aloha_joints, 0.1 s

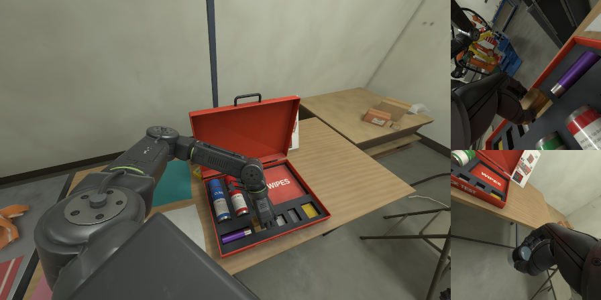R joints -24 53 29 123 -111 71 167, 389 -381 161, 0 0 -100, 91 42 0, 28, tips 13 18 104, 18 59 106, 3 59 105, -11 53 102, -23 55 92. L joints 62 45 -89 116 92 -57 -71, 352 57 88, 17 -9 -98, 64 77 4, 21, tips 12 -21 104, 17 -55 105, 3 -55 106, -10 -53 102, -23 -51 92. Torso joints 773. Base. Head 35 46. Camera 119 45 644, 57 41 -72, 58 -82 0
[1.090, 0.784, -1.561, 2.019, 1.614, -0.989, -1.245, 0.26, 0.012, -0.021, 0.104, 0.017, -0.055, 0.105, 0.003, -0.055, 0.106, -0.010, -0.053, 0.102, -0.023, -0.051, 0.092, -0.423, 0.927, 0.510, 2.153, -1.930, 1.242, 2.909, 0.35, 0.013, 0.018, 0.104, 0.018, 0.059, 0.106, 0.003, 0.059, 0.105, -0.011, 0.053, 0.102, -0.023, 0.055, 0.092, 0.773, 0.000, 0.000, 0.000, 0.618, 0.798]

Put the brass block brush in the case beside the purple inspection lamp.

[1.057, 0.723, -1.576, 1.945, 1.587, -0.970, -1.285, 0.08, 0.011, -0.040, 0.099, 0.018, -0.046, 0.102, 0.003, -0.049, 0.104, -0.011, -0.050, 0.102, -0.023, -0.051, 0.092, -0.423, 0.926, 0.511, 2.153, -1.929, 1.242, 2.909, 0.17, 0.015, 0.039, 0.098, 0.017, 0.045, 0.102, 0.004, 0.052, 0.102, -0.011, 0.053, 0.102, -0.023, 0.054, 0.092, 0.773, 0.000, 0.000, -0.001, 0.617, 0.798]
